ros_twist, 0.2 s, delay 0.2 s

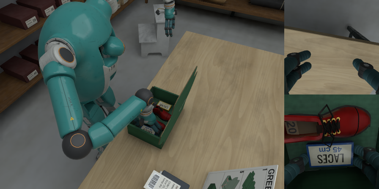R 378 -238 822, 8 -2 -100, 97 -23 8, 75, tips 0 -48 145, 12 44 146, -12 44 146. L 367 397 974, 17 -2 -99, 9 100 0, 74, tips 0 47 145, 12 -45 146, -12 -44 147. Base. Camera 499 -742 1674, -18 63 -75, 97 26 -1

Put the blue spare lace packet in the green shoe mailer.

right_twist: {linear: {x: 0.000, y: 0.000, z: 0.000}, angular: {x: 0.00, y: 0.00, z: 0.00}}
right_gripper: {position: 0.077}
right_thumb: {thumb_x: 0.000, thumb_y: -0.032, thumb_z: -0.001}
right_index: {index_x: 0.000, index_y: 0.025, index_z: 0.000}
right_middle: {middle_x: 0.000, middle_y: 0.028, middle_z: 0.000}
left_twist: {linear: {x: 0.000, y: 0.000, z: 0.000}, angular: {x: 0.00, y: 0.00, z: 0.00}}
left_gripper: {position: 0.047}
left_thumb: {thumb_x: 0.000, thumb_y: -0.032, thumb_z: 0.000}
left_index: {index_x: 0.000, index_y: 0.031, index_z: 0.000}
left_middle: {middle_x: 0.000, middle_y: 0.031, middle_z: 0.000}
cmd_vel: {linear: {x: 0.000, y: 0.000}, angular: {z: 0.00}}
